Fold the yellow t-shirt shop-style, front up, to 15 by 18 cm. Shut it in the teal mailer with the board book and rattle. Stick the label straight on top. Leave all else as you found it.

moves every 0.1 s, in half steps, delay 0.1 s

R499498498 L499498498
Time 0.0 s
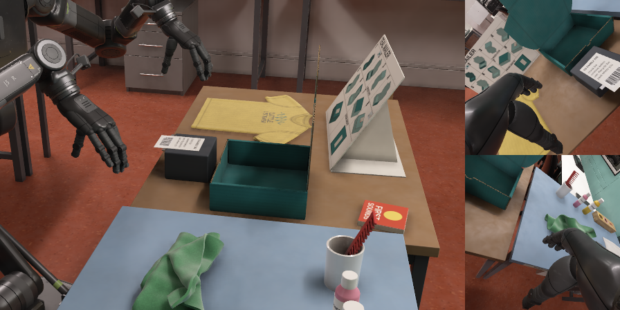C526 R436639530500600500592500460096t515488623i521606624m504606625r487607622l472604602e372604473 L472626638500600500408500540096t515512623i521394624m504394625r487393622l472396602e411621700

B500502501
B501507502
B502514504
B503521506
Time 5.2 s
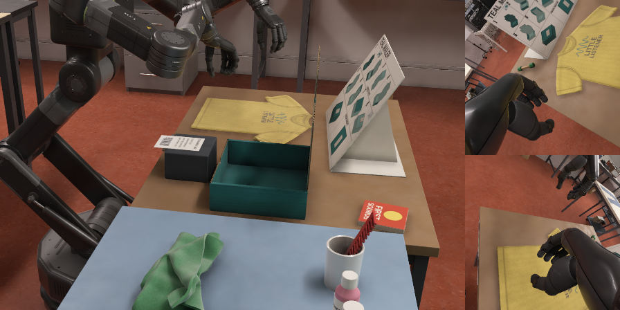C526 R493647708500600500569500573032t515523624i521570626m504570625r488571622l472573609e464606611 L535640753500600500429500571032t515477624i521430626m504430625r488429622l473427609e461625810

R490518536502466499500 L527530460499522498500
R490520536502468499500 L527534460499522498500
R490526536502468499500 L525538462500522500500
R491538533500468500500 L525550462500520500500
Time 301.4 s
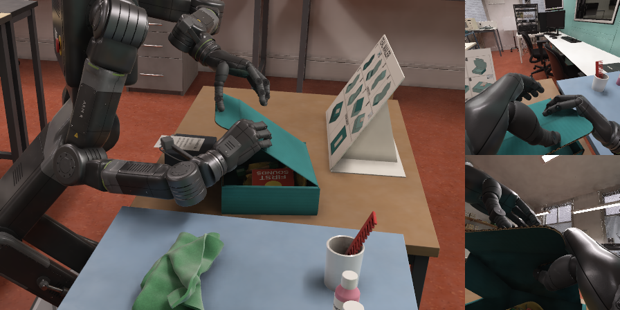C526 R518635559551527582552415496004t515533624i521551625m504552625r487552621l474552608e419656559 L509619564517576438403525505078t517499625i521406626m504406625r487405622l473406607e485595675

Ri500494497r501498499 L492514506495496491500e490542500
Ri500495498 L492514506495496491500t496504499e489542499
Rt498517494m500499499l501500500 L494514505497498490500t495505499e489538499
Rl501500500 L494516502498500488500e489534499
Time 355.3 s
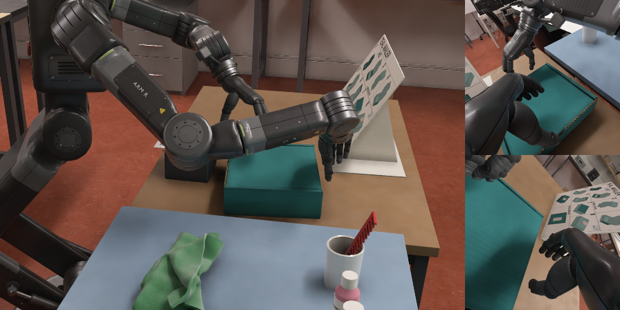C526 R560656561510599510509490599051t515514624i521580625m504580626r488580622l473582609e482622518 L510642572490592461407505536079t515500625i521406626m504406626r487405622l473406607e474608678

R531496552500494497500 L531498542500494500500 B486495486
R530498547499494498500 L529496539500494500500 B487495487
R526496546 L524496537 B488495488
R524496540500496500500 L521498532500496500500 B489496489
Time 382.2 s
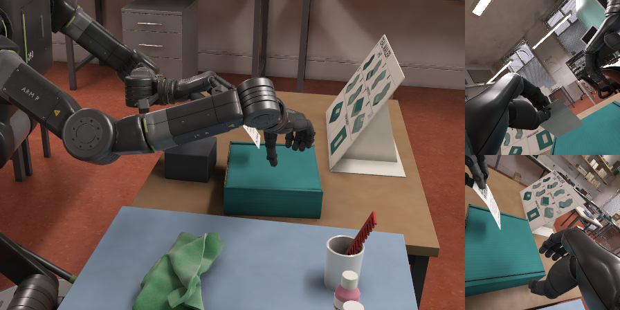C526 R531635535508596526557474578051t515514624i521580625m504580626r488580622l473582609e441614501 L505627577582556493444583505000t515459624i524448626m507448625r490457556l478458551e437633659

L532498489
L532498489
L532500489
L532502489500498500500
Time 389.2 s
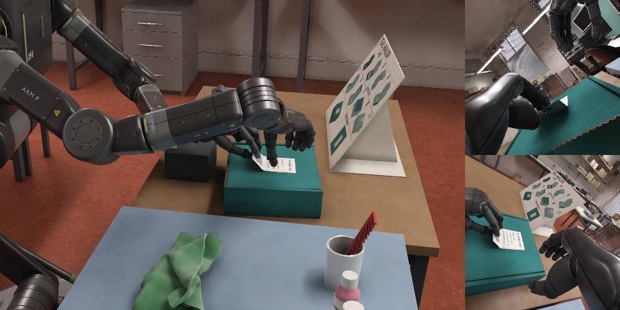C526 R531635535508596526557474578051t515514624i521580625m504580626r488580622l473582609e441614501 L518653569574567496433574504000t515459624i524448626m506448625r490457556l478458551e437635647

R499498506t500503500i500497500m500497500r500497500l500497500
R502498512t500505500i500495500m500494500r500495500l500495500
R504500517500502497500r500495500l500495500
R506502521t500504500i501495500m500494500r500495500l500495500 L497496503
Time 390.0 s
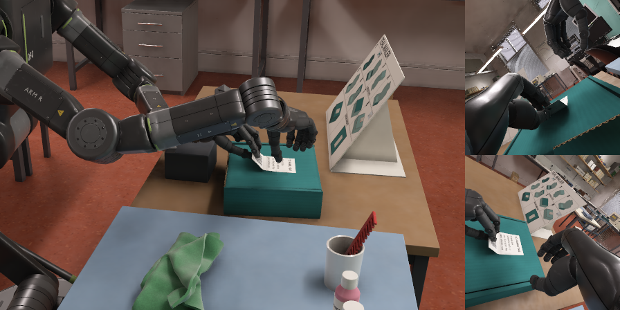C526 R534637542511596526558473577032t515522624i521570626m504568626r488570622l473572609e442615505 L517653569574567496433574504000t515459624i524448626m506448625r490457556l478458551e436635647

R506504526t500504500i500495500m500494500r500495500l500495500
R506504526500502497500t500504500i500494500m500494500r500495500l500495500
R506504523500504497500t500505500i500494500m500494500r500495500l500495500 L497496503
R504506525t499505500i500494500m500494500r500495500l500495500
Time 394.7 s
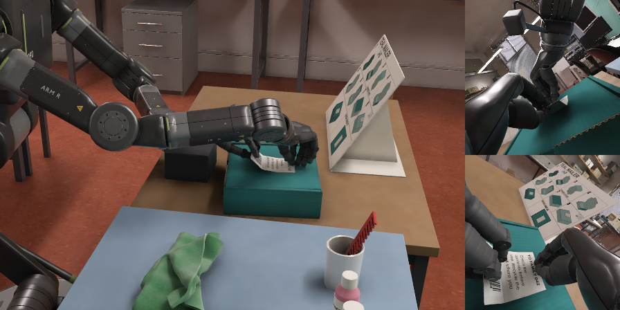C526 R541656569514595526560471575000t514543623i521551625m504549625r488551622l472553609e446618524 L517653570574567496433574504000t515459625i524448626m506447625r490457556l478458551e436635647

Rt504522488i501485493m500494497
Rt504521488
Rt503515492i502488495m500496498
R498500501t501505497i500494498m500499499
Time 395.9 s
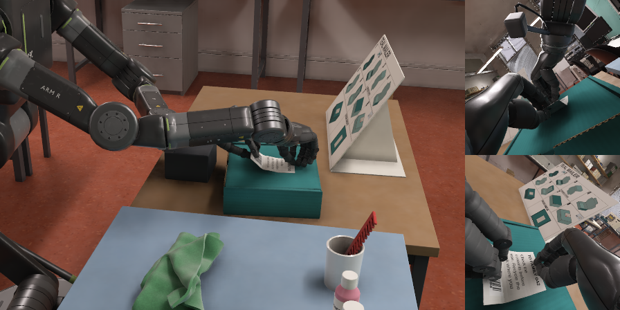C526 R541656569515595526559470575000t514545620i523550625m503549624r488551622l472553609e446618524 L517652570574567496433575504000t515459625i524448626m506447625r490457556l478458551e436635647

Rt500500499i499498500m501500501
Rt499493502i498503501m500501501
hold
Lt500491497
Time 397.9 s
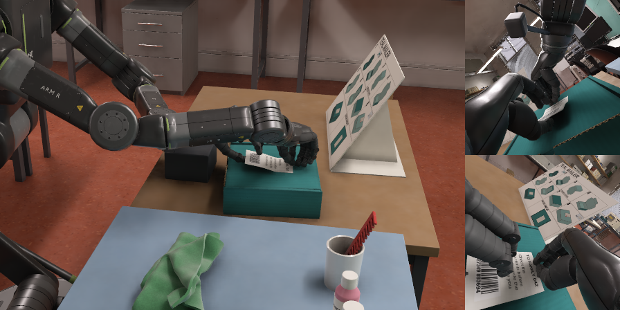C526 R541656569515595526559470575000t514542621i523552626m504549624r488551622l472553609e446618524 L517652570574567496433575504023t515474624i524437626m506436625r490459564l478461558e436635647

Rt499504499i499495498m500499500 L496494501t500497501
Rt500514494i498491496m500497499 L493494501t500497501r500500501
Rt501521489i498488494m501495497 L488496502r500500501
Rt501516492i499492496m501496498 L487496503t500498500
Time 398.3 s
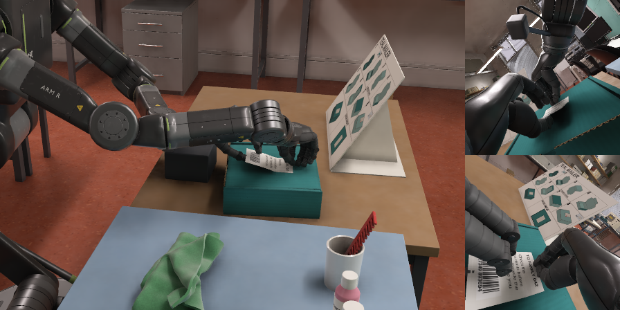C526 R541656569515595526559470575000t513543621i522548625m504548624r488551622l472553609e446618524 L516652570574567496433574504019t515471624i524437626m506436625r490460565l479461559e436635647

Rt500506497i499498499m500499500 L486498501
R496506501t499496501i499505502m499501502 L486498501
Rt499494502i499505502m499501502 L488498502
L488498502
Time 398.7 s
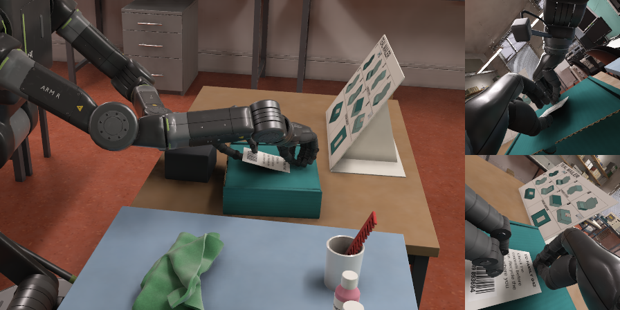C526 R541656569515595526559470575000t513544620i523548625m504549624r488551622l472553609e446618524 L514652570574567496433575504017t515469625i524437626m506436625r490460566l479461559e435636648

Ri500501500m500502501 L488498502t500501500
Ri500499499 L487498503
L488498502
Rt500506498i499497498m500500501 L488496502
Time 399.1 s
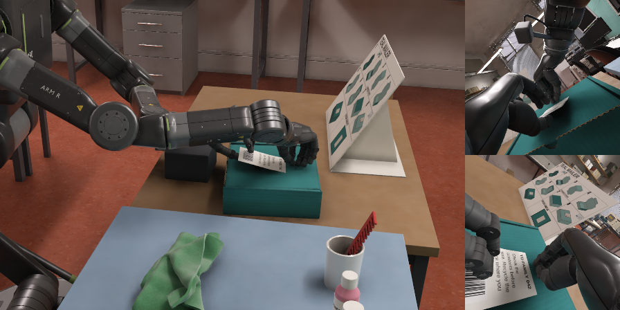C526 R541656569515595526559470575000t513541621i522549625m504548624r488551622l472553609e446618524 L511651570574567496433574504018t515469625i524437626m506436625r490460566l479461559e434637649

Rt502516494i499492496m500497499 L488494502
Rt503524490i498488494m501495498 L488496502
L490496500
Rt504521491i497491495 L493496501
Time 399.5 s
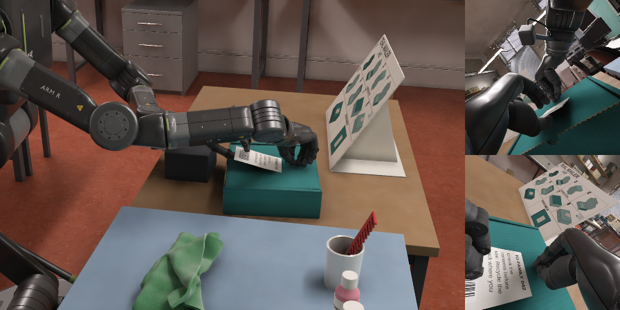C526 R541656569515595526559470575000t513544620i523545624m503548624r488551622l472553609e446618524 L509651570574567496433575504018t515470625i524437626m506436625r490460566l479461559e434638650

Rt504520491i497494496 L496498501t500500499
hold
Rt505519491i498492495m501494497
Rt503517492i496495497 L498498501
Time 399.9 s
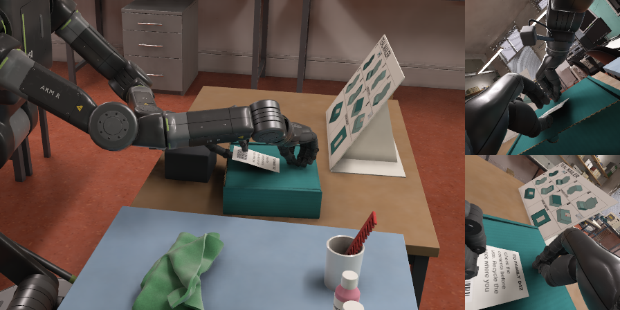C526 R541656569515595526560470575000t514549620i524543623m504550624r488551622l472553609e446618524 L508651570574567496433575504018t515470624i524437626m506436625r490460566l479461559e433638650

Rt502508497i497499500m500496499
Rt501500500i500501501m499498500
R497500503t500494502i501504502m499500501 Lt499500501
R497494503t500494501
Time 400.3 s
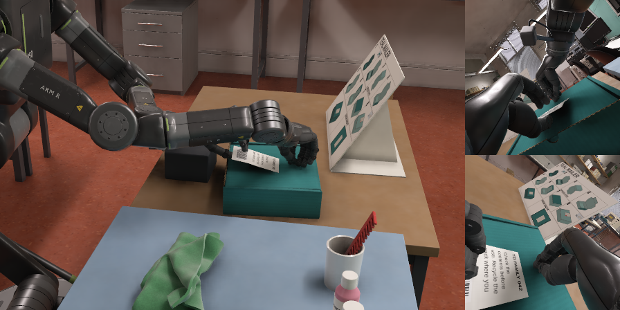C526 R541656569515595526560470575000t513549620i522546624m503550625r488551622l472553609e446618524 L508651570574567496433575504018t515470624i524437626m506436625r490460566l479461559e433638650

R498486501t500494501 L498496501
R497478503i501503501 L498492501
R496470501t500495501 L500486500
R493472501t500495501 L503484500t501500500
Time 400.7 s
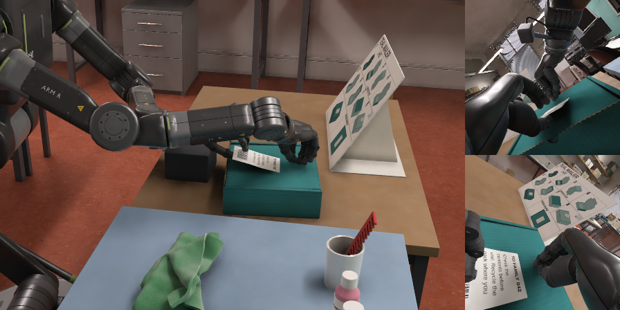C526 R541654569514595526560471575000t512546620i522547625m503551625r488551622l472553609e446618524 L508651570574567496433574504018t514470625i524437626m506436625r490460566l479461559e434638650

R490476500i502504501m500500501 L510482500
R484484503 L517484499e513486494
R481490505t499495501 L524490498500498500500e515486490
R480496503i502506502 L526496500500496500500e512488486
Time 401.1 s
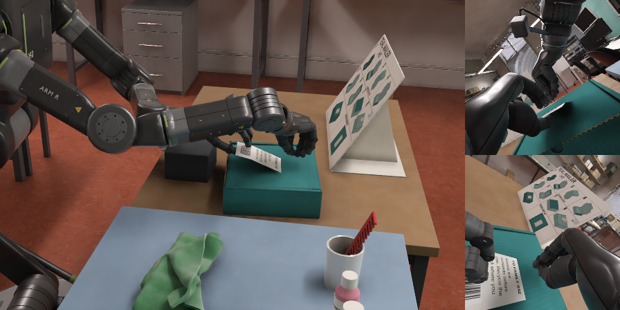C526 R539650569514595526560471575000t512545620i523545624m503551626r488551622l472553609e445619522 L511648570574567496433575504018t515470625i524437626m506436625r490460566l479461559e435636649

R483498504m500500499 L526498500
R487498503 L522498498500498500500
R493504503t500499500i500502501m500499499 L514508499500498500500
R497506503t502511496i499496498m501496498 L510514500
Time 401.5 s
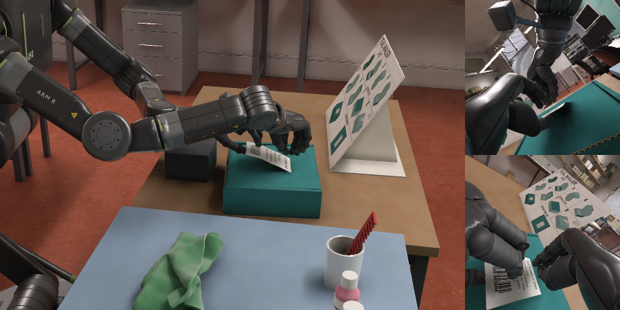C526 R536649570514595526560471575000t511541621i524549625m503551626r488551622l472553609e443622520 L516647569574567498433574503018t515470625i524437626m506436625r490460566l479461559e437634647

R497506503t504521491i498490495m501493496 L507516502
R497506503t504522491i498489495m501493496 L504512502
R498502501t502511497i498496499m501495498
Rt500499501i498503502m501497499 Lt500500499
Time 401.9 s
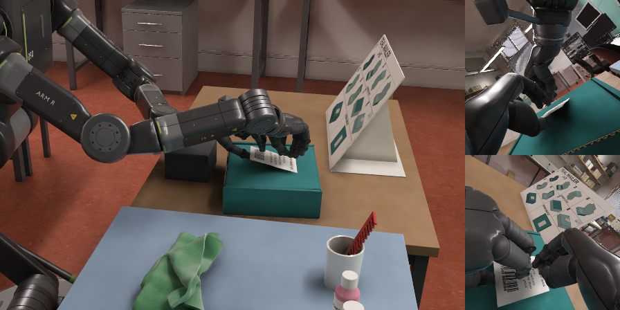C526 R536651570514595526560471575000t513549618i524543623m502551626r488551622l472553609e442623520 L518651569574567498433574502018t515470625i524437626m506436625r490460566l479461559e437635645

Rt498490504i498506502m501499500
hold
hold
R498500501t498492502i501502501
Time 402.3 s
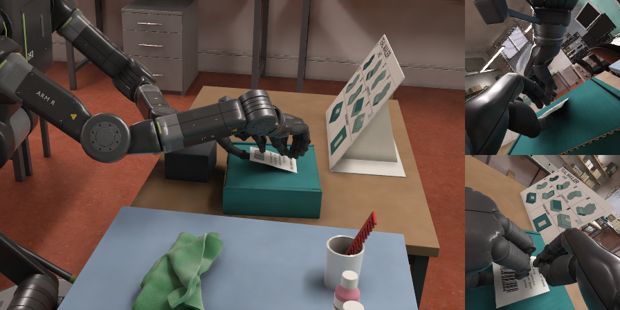C526 R536651570514595526560471575000t513550619i523548625m503551626r488551622l472553609e442623520 L518651569574567498433574502018t515470624i524437626m506436625r490460566l479461559e437635645

R498504501t498491502i501502501
R498508501 Lt500500501
R498510501t497492502i501502501m501499499
R498510501t497492502i501503501
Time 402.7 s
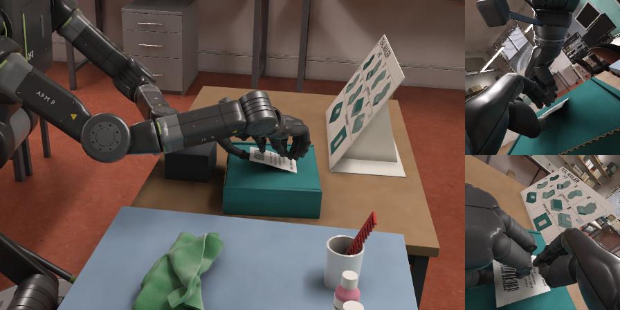C526 R536653570514595526560471575000t514548618i523548625m503550626r488551622l472553609e442623520 L518651569574567498433574502018t515470624i524437626m506436625r490460566l479461559e437635645

R500510500
R500508500t496492502i501503501
R498506501t496492502i502504501
hold
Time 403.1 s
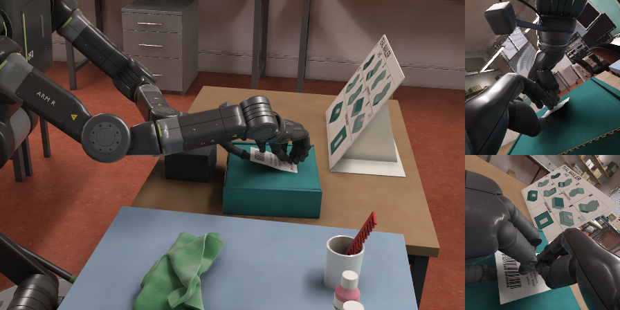C526 R536655570514595526560471575000t514548618i524548625m504550625r488551622l472553609e442623521 L518651569574567498433574502018t515470625i524437626m506436625r490460566l479461559e437635645

R498500501t496492502
hold
hold
Lt499500500
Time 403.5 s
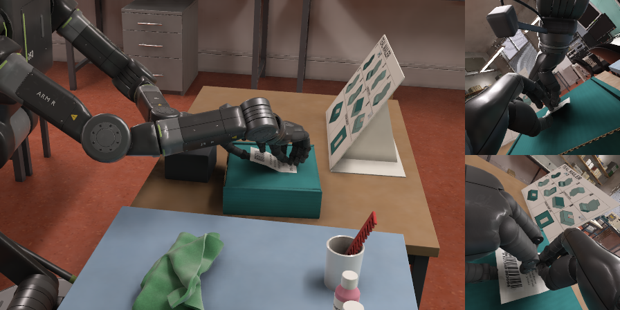C526 R536656570514595526560471575000t514546618i524548625m504549625r488551622l472553609e442623521 L518651569574567498433574502018t515470625i524437626m506436625r490460566l479461559e437635645

R498498501
R498502501i502505502
R498504501
R496506501 Lt500499499
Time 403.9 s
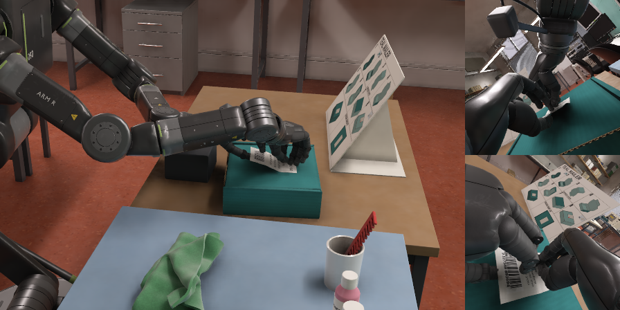C526 R536656570514595526560471575000t514545618i525551626m504549624r488551622l472553609e442623521 L518651569574567498433574502018t515470625i524437626m506436625r490460566l479461559e437635645

R496506501i499500500
R497508500
Ri498498499
Ri498498499 Lt500501500
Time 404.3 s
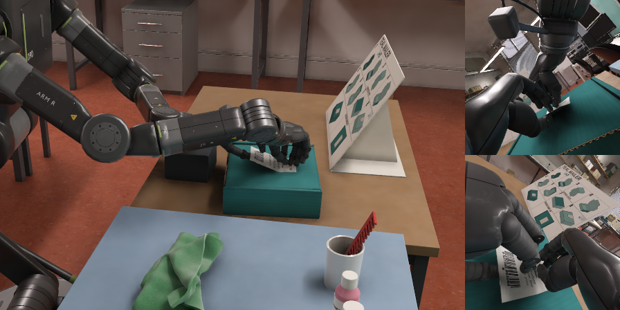C526 R536656570515595526559470575000t513542619i525552626m504549624r488551622l472553609e442623521 L518651569574567498433574502017t515469624i524437626m506436625r490460566l479461559e437635645

R496508501i498498500
Ri498499500
Ri499498500
Ri499498499 Lt501500501
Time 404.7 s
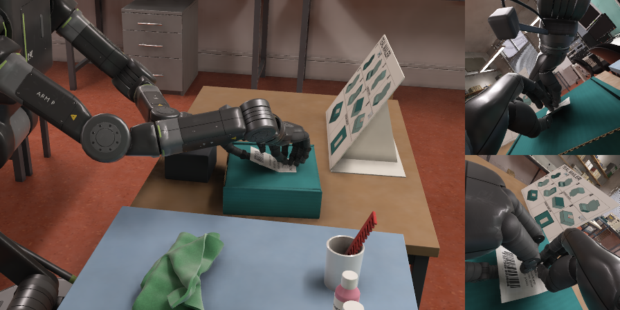C526 R536656570515595526559470575000t513542619i523551626m504549624r488551622l472553609e442624521 L518651569574567498433574502018t515470624i524437626m506436625r490460566l479461559e437635645

R497510500
hold
hold
Ri499499500
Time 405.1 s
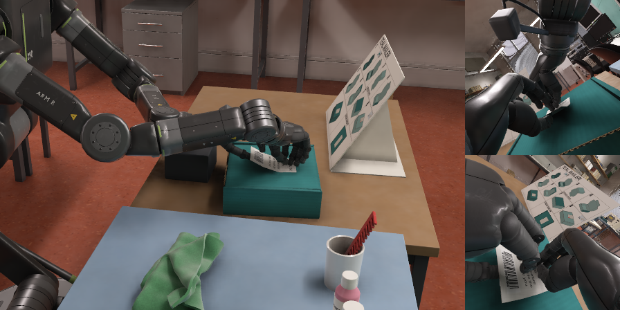C526 R536656570515595526559470575000t512542619i522549625m504548624r488551622l472553609e442623521 L518651569574567498433574502018t515470625i524437626m506436625r490460566l479461559e437635645

hold
Rt498497500i499498499
hold
Rm500502501
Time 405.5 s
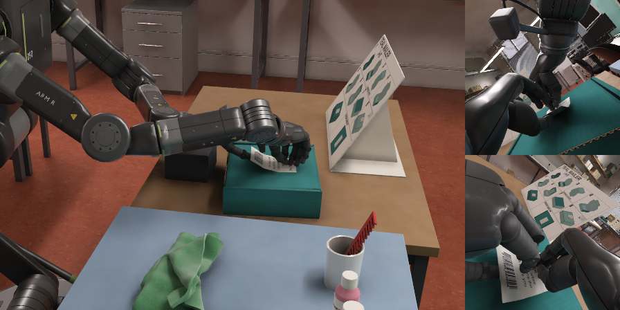C526 R537656570515595526559470575000t512541619i521549625m504548624r488551622l472553609e442623522 L518651569574567498433574502018t515470625i524437626m506436625r490460566l479461559e437635645

Ri500499500 L497498500
L494498499t500500499
R496508501 L491498502
L490498500
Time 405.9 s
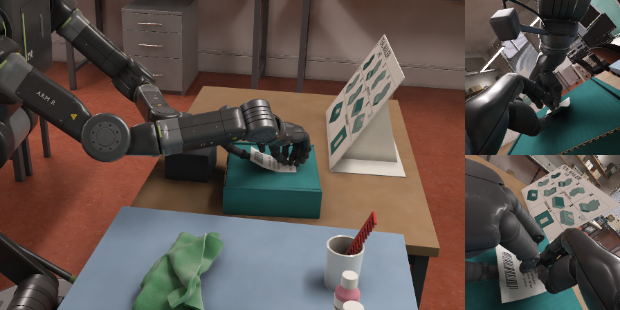C526 R537656570515595526559470575000t512540619i521549625m504548623r488551622l472553609e442623522 L518651569574567498433574502018t515470625i524437626m506436625r490460566l479461559e437635645

L487498500
L498496501
hold
R497508500
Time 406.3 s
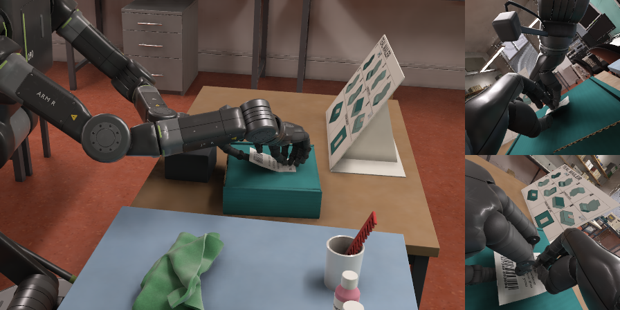C526 R536656570515595526559470575000t512540619i521548625m504549623r488551622l472553609e442624521 L517651569574567498433574502018t515470624i524437626m506436625r490460566l479461559e436635646

hold
hold
Rm500501502
hold
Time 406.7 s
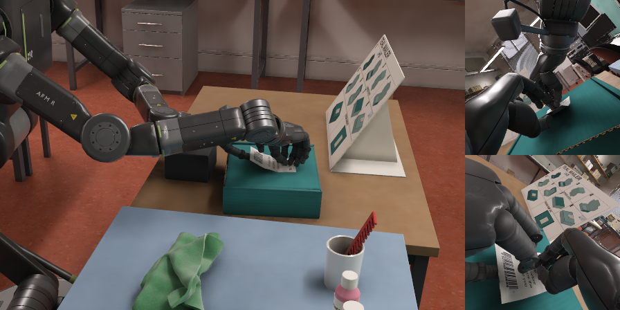C526 R536656570515595526559470575000t512540619i521548625m504549623r488551622l472553609e442623521 L518651570574567498433574502018t515470624i524437626m506436625r490460566l479461559e436635646

Rt499500501 L497498500
L494498499
L490498500
L488498502
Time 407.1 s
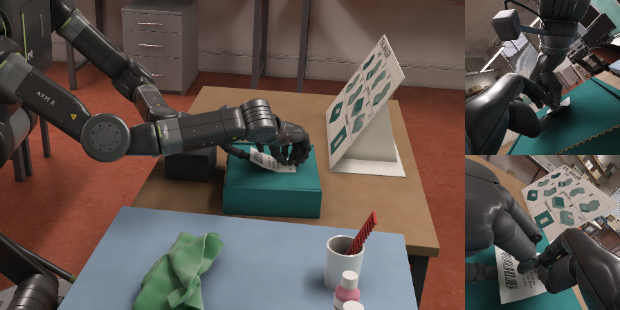C526 R536656570515595526559470575000t512539619i521548625m504548624r488551622l472553609e442623522 L517651569574567498433574502018t515470624i524437626m506436625r490460566l479461559e436635645

L488498502
L487498503
L487500503
L486500501
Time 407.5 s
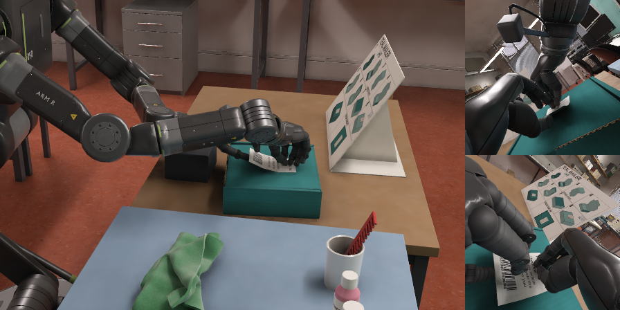C526 R536656570515595526559470575000t512540620i521548625m504548624r488551622l472553609e442623522 L515651569574567498433574502018t515470624i524437626m506436625r490460566l479461559e435636646

L486498501
Rt500505499i500497499m500500501 L487498500
Rt502515495i499492496m500497499 L490498500
Rt504524491i498487494m500495498 L491498502
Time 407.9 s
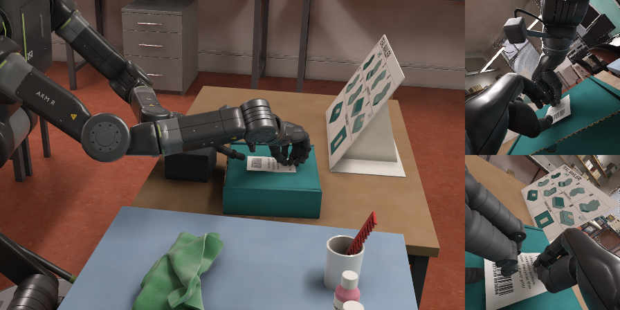C526 R536656570515595526559470575000t512540620i521548625m504548624r488551622l472553609e442623522 L512651570574567498433574502018t515470624i524437626m506436625r490460566l479461559e434637647

Rt504523491 L494498502
Rt504522492i498489495
Ri497491495
Rt504519491
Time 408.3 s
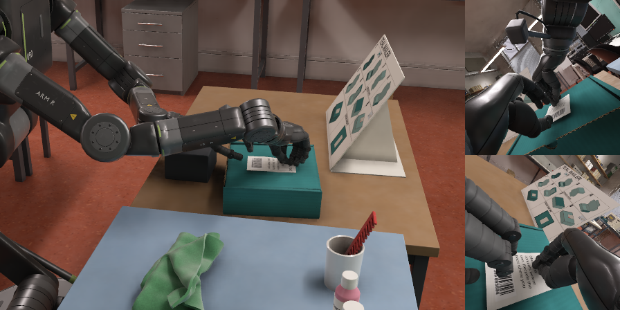C526 R536656570515595526559470575000t512546620i523544624m503549624r488551622l472553609e442623521 L511651570574567498433574502018t515470624i524437626m506436625r490460566l479461559e434638647

hold
Rt506512495i503495498m501495498
Rt504503499i504500501m501497500
Rt503495501i504505502m500500501
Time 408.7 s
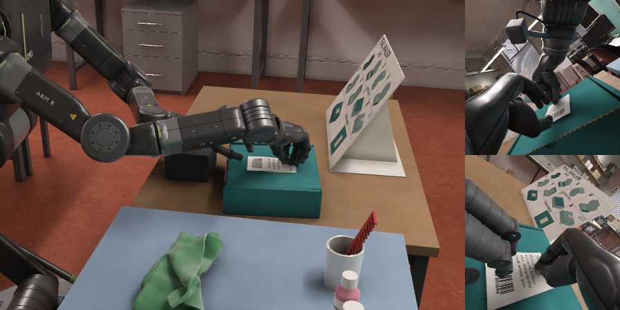C526 R536656570515595526559470575000t511547620i520545623m503551625r488551622l472553609e442623521 L511651570574567498433574502018t515470624i524437626m506436625r490460566l479461559e434638647

L500500500
Rt501495500
Rm500501501
hold
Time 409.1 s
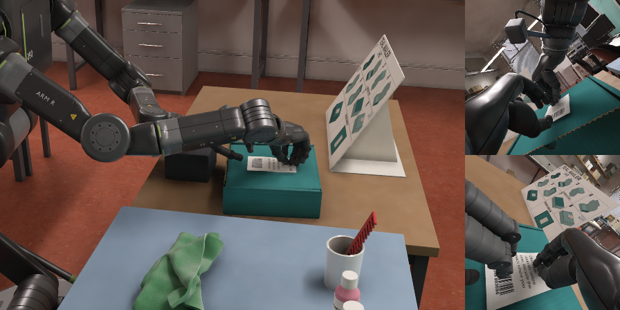C526 R536656570515595526559470575000t513543620i523550625m503550625r488551622l472553609e442623522 L511651570574567498433574502018t515470624i524437626m506436625r490460566l479461559e434638647

hold
Rt500499501 L499492511500504503500t500499501i500503500m500503500
L499486521502510506500t500497501i500506500m500505500
Rt500500501i500499500 L498480532503516510500t500496501m500505500
